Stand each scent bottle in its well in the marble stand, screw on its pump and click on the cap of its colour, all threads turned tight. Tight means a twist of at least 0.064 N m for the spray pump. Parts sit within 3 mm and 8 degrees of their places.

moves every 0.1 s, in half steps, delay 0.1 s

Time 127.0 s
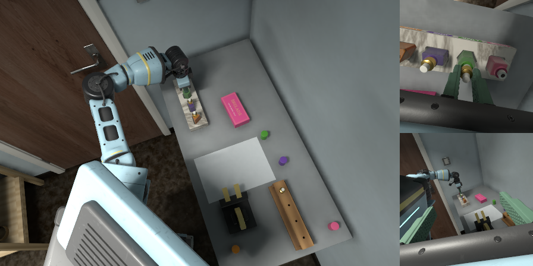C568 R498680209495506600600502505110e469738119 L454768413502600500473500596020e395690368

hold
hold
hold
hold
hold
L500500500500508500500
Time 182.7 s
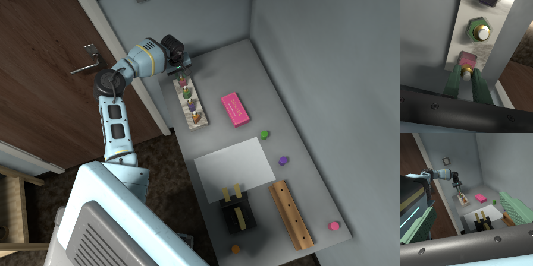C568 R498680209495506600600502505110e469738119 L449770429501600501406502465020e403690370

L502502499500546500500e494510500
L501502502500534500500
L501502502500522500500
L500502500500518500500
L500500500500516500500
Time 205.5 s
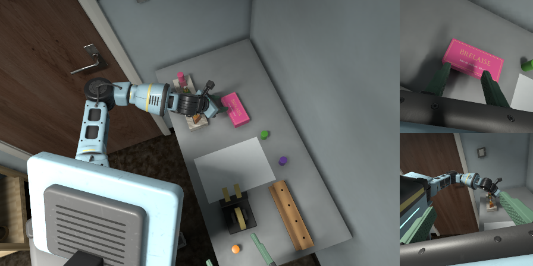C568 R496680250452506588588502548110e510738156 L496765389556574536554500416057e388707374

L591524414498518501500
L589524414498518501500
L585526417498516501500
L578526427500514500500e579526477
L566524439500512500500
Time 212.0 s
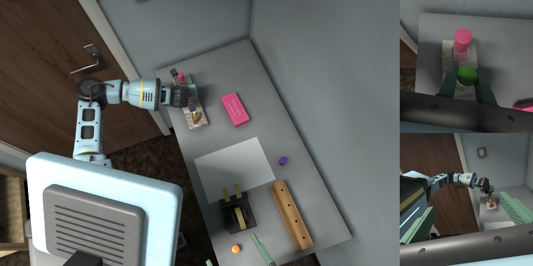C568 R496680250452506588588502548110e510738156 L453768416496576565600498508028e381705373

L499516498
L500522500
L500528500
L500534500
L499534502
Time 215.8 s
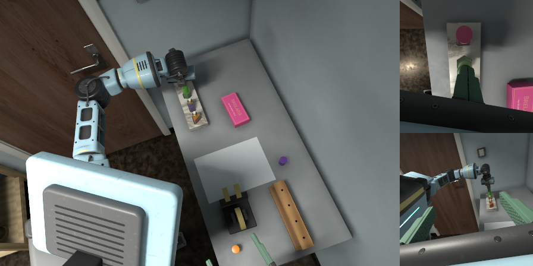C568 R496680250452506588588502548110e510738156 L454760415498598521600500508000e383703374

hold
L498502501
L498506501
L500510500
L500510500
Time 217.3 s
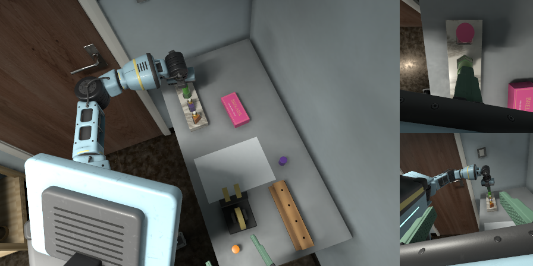C568 R496680249452506588588502548110e510738156 L454762414499598520600499509000e383703374

L498540501
L498544501
L502506506500500500500
L501506504499500502500
L501506504
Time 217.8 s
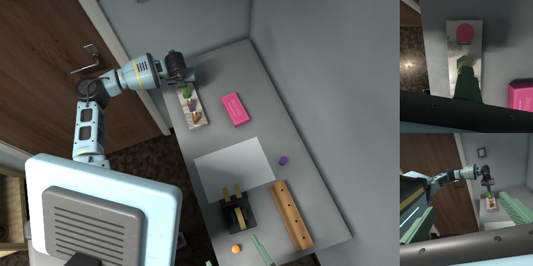C568 R496681249452506588588502548110e510738156 L453762414499598520600499509000e383703374

hold
hold
hold
L505498495501502502500
R501502502 L513490486502508501500
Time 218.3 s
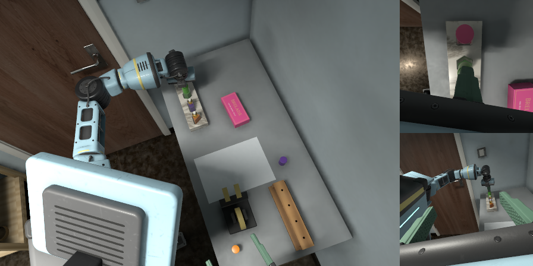C568 R496680250452506588588502548110e510738156 L454762415499598520600499509000e383703374

L535484468506518500500
L557484450508528500500
L577494432512538499500
L591504422514546498510
L596510416514548496500
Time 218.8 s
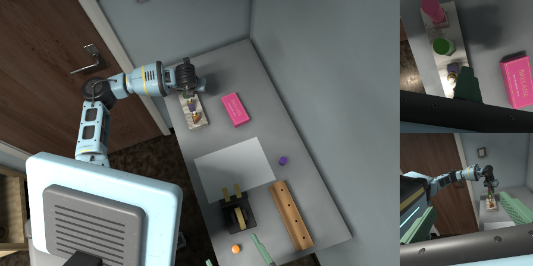C568 R496680250452506588588502548110e510738156 L468760402505596528599500483000e388705374

L596508416513548494520
L595508415515548494500e557524495
L597510414514548492516e560524492
L599514413512548491500e563524489
L597516412510548491514
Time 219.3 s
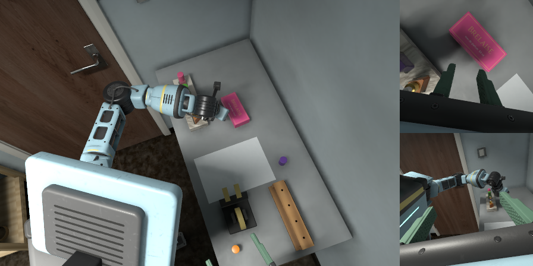C568 R496680250452506588588502548110e510737156 L495762378524591534581501441040e403713373

L597516412510548489500
L597520412509548487505
L594526411507548488500
L592530411507546486500
L589532414505544486500e556526470
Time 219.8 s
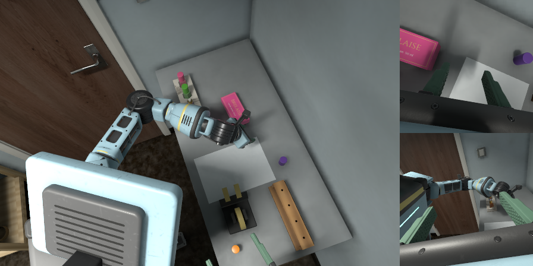C568 R496680250452506588588502548110e510738156 L521768353548584526547501411057e421721368

L585530417505544486500e554522469
L576528428503538487500e548522469
L562528438501532489500e540520471
L544522457500524492500
L526512474499514496500
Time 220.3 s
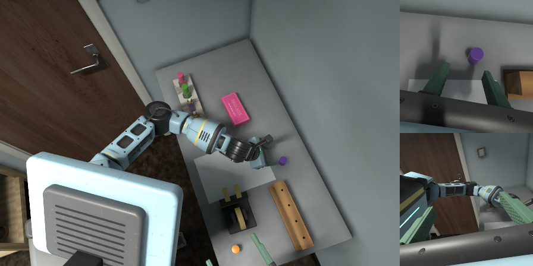C568 R496680250452506588588502548110e510738156 L542775333563577509513501401057e435728359

R500500500 L511506489499506498500
hold
hold
hold
L507506502500500500497
L517514502499500498492
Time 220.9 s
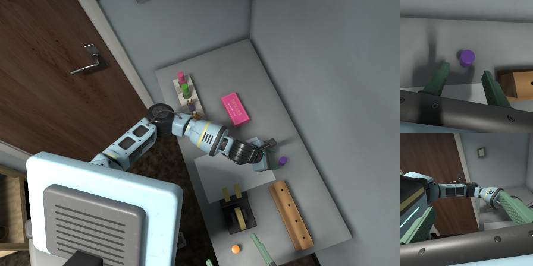C568 R496680250452506588588502548110e510738156 L545776331565576506508501400057e438729357

L528526503
L536534505498500501496
L538534504
L534530503499500498500
L521522503
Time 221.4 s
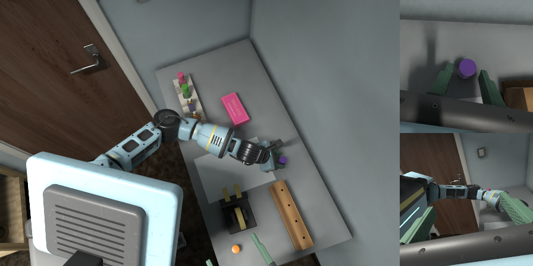C568 R496680250452506588588502548110e510738156 L551783332565576505508499400045e443731352

L511512501500500500468
L506504500
L502502499
hold
hold
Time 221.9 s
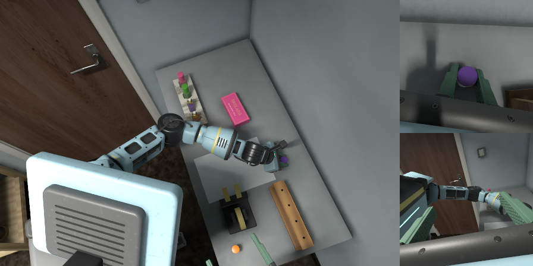C568 R496680250452506588588502548110e510738156 L556787332565575505508499400028e446733349

hold
L497492503
L491480506500498500500
L477462521499490498500
L455456535500482500500
L431458552500472500500
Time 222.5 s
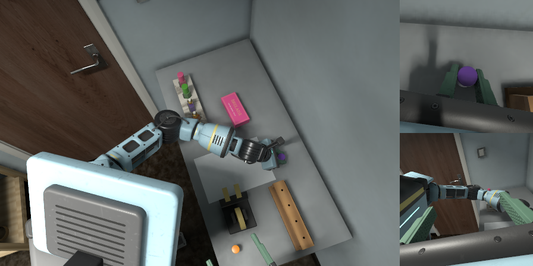C568 R497680250452506588588502548110e510738156 L552781335565575508513499401028e443731352

L412462565500464500500e430482550
L402466574500460500500e424478549
L398466577500458500500e425476543
L396470575501458502500
L396468575501458502500
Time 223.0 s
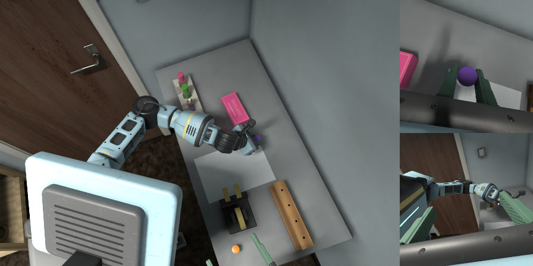C568 R496680250452506588588502548110e510738156 L526771354559575530547499412028e424726364

L396468575501458502500
L394468576500458500500
L394470576500458500500
L394470576501458502500
L394470576501460502500
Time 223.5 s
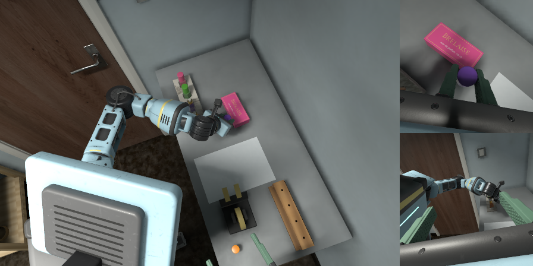C568 R496680250452506588588502548110e510738156 L497762374542575550577499436028e403718372

L394474574499460502500
L397482571500460500500
L400492568500460500500
L412502559501466502500
L428508548501472502500
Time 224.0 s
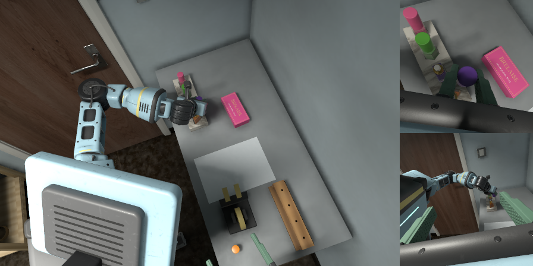C568 R496680250452506588588502548110e510738156 L469757394521576562595499469028e384706374

L449510534500480500500
L470508520500488500500
L488504507
L497500503
hold
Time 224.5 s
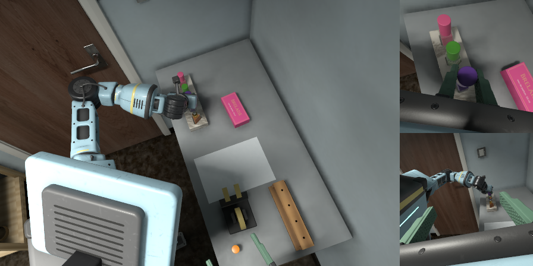C568 R496680250452506588588502548110e510738156 L459759401512576564598500482028e377702373

L500500500
hold
L499506498
L501514498498500499500
L501520498
L500522500
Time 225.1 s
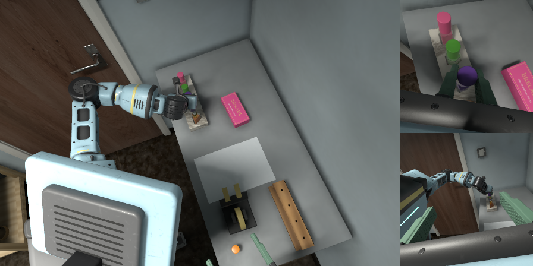C568 R496680250452506588588502548110e510738156 L459761400513576563598499482028e377702373

L500522500
L500520500
L500516500
L500512500
L499508498
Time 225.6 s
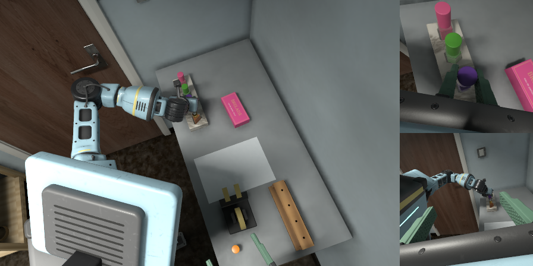C568 R496680250452506588588502548110e510738156 L459766400513576563598499482028e378703373

hold
L502500499
hold
hold
L500502500
L498506501499500498510
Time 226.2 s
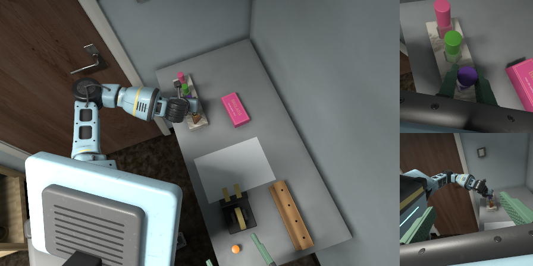C568 R496680250452506588588502548110e510738156 L459767400513576563598499482028e378704373

L498506501
hold
hold
hold
hold
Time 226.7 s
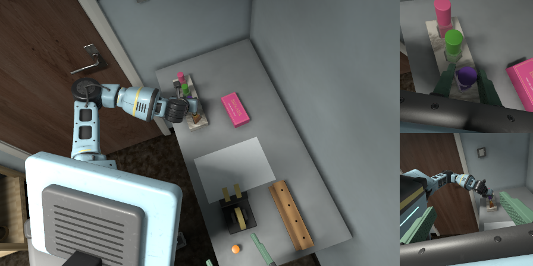C568 R496680250452506588588502548110e510738156 L459768400513576563598498482038e378704373

L500486500
L502468499
L502452499498500501500
L500450500493500504485
L498470501475498507500
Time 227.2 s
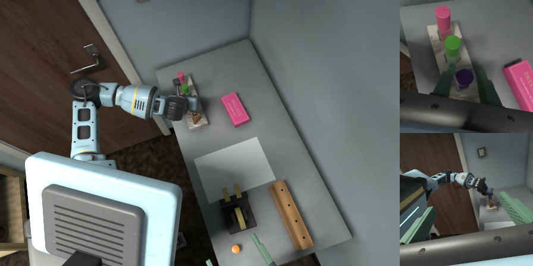C568 R496680250452506588588502548110e510738156 L459763400513577563598498481038e377702373

L498492499457498511479
L499506496449498512500
L500510494449498512497
L501512496461498508500
L501512496476500504495
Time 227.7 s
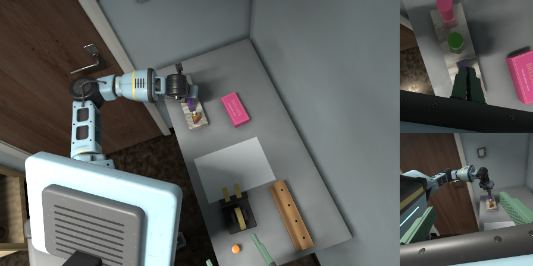C568 R496680250452506588588502548110e510738156 L459758400506593535599500483004e380702373

L499508498490500501500
hold
hold
hold
L500502500
L500506500501500502500
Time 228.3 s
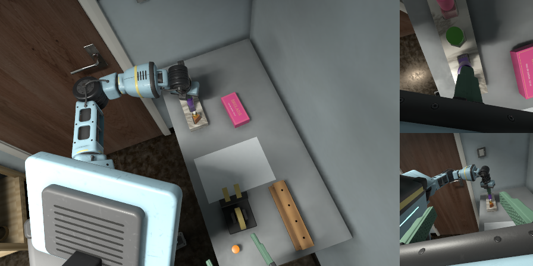C568 R496680250452506588588502548110e510738156 L459760399504598520599500483000e381703373

L500510500
L500510500
L500510500
L500510500
L498512501
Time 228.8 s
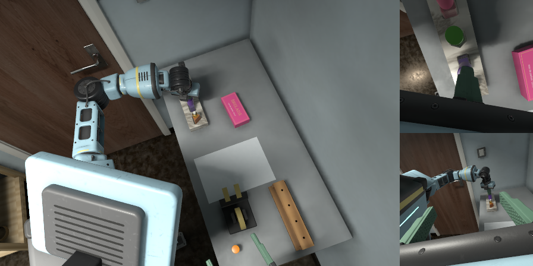C568 R496680250452506588588502548110e510738156 L459762399503598520599500483000e382704373

L498516501
L498518501
L498522501
L499526502
L498528501
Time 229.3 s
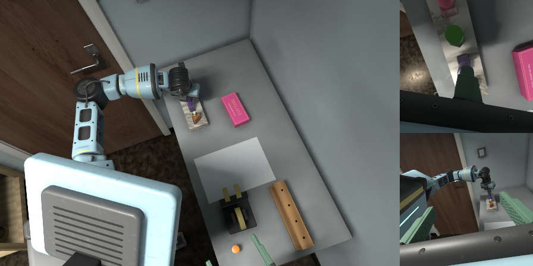C568 R496680250452506588588502548110e510738156 L459762399504598520599500483000e382704373

L498532501
L498536501
L498540501
L498544501
L502504506500500500500
L501504502499500502500
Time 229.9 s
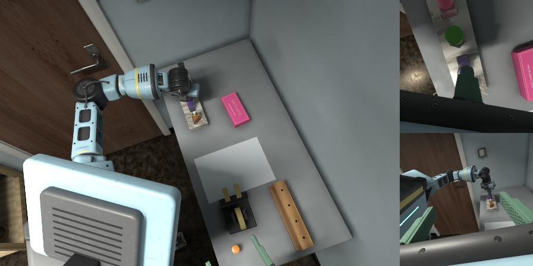C568 R496680249452506588588502548110e509738156 L459762399504598521599499483000e382704373

hold
R499500498
L498506501500500500500
hold
L501506502
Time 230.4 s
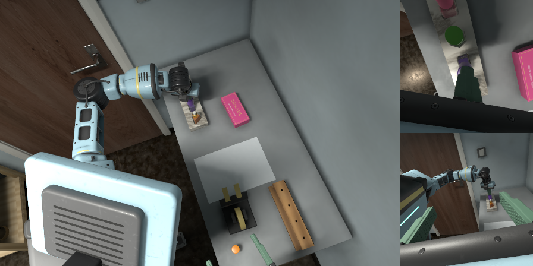C568 R496681250452506588588502548110e510738156 L459762399504598520599500483000e382704373

hold
L499500496501502502500
L501492487501504502500
R501500502 L508484467502510499500
L513478441504518499500
L522480413508528498500
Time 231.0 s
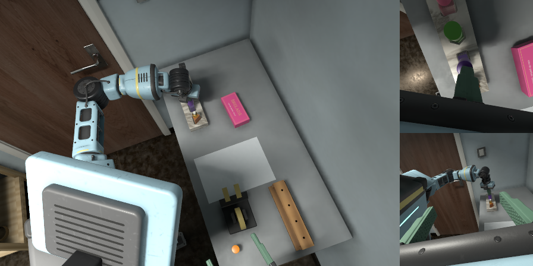C568 R497681250452506588588502548110e510738156 L460761395504598521598500479000e381704373

L534488394507536496510
L549494390507538496507
L563494394509540495509
L575494399509540494500
L579494402507540494517e585544494
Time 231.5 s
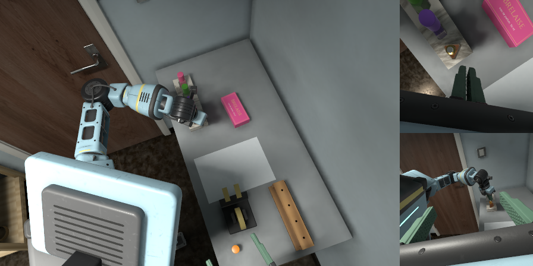C568 R496680250452506588588502548110e510738156 L469757371513596525588500452004e388709374

L578494398507538494500e592540488
L573494395507536494509e594540481
L566496389504532493500e595538475
L559496387504532493510e593532469
L550496383504532493500
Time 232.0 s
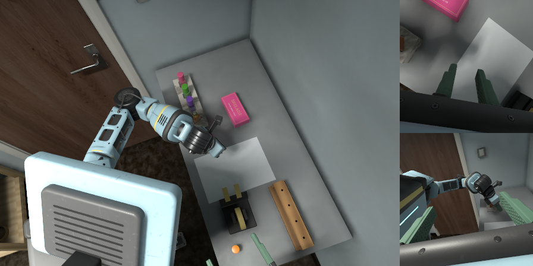C568 R497681250452506588588502548110e509738156 L491755339529593524563501422034e414720370

L542494379504530493508
L533496377502530493500
L527498375502530493505e581502454
L518500373502530491500e576492453
L510502373502530491500e574484451
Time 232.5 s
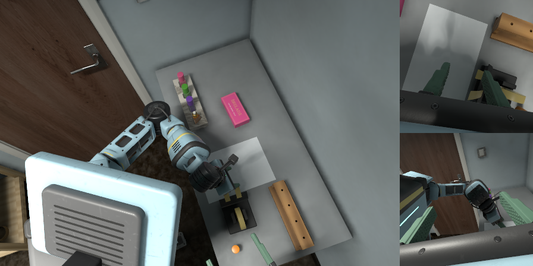C568 R497681250452506588588502548110e510738156 L502754305541589518538501407057e438726357

L499510374500532494500e569490448
L494518375500532492500e561506440
L484528380500532492500
L476534386500532492500
L471542400498530492500
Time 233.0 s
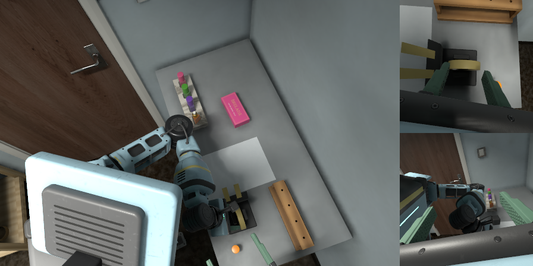C568 R497681250452506588588502548110e510738156 L502758271552585505509501400057e456726342

L470546417498528494500
L471552437498522494500
L475558453499516496500
L482550470499512498500
L489534482499508498500
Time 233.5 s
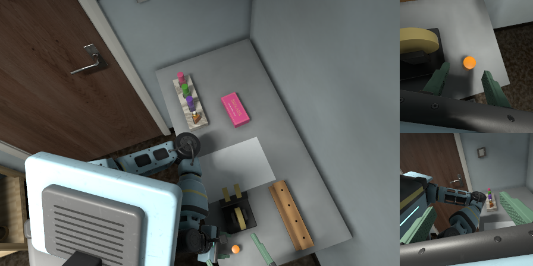C568 R496681250452506588588502548110e510738156 L494772250556582493486501401057e459736330

L494518491
hold
hold
L509506504498502501497e500492508
L518514506498502499500
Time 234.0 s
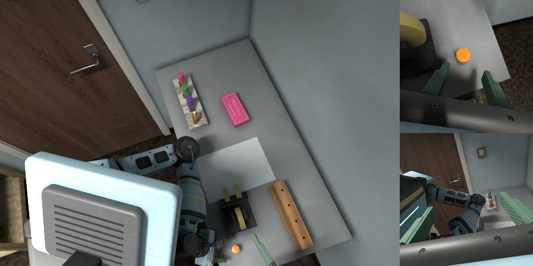C568 R497681250452506588588502548110e510738156 L493777247557582491482501402057e458739329

L529526507499500498494
L535536505500500500492
L535538501
L532534498
L522524496498500499500
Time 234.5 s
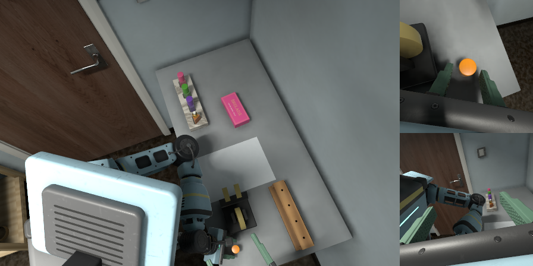C568 R497681250452506588588502548110e510738156 L501784248557582489482500402046e457740330

L512514497498500499467
L506506498
hold
hold
hold
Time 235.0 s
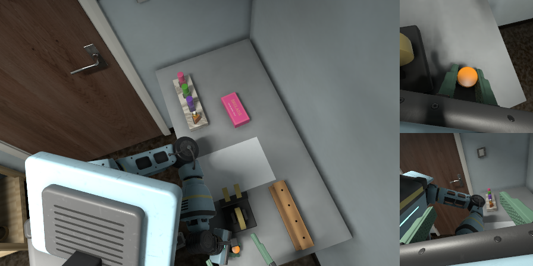C568 R496681250452506588588502548110e510738156 L504788248557581489482499402028e456741329

hold
L500490500
L498478501
L499458504
L501438510502498499500e517466508
L496416518502494499500e520456511
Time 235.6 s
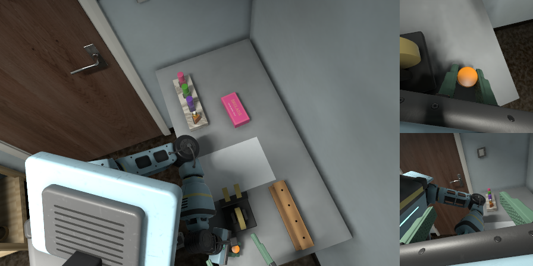C568 R497681250452506588588502548110e510738156 L504781248558581489482499402028e457739330

L495404528500490500500e517454516
L494406547500484500500e507456525
L495418568501478502500e497458534
L501436589501470502500
L506456606500464500500e469468556
